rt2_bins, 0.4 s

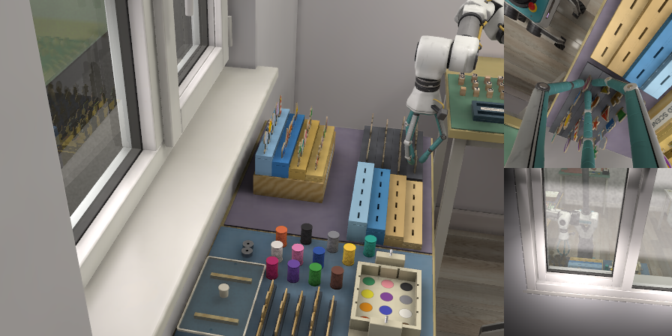R 499 -108 38, 0 0 -100, 100 10 0, 18, tips 0 -15 200, 14 8 200, -14 8 200. Base. Camera 453 1395 937, 26 -80 -54, -95 -31 0

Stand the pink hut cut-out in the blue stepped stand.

0 127 128 123 128 128 128 249 128 134 128 123 125 128 133 125 128 128 128 128
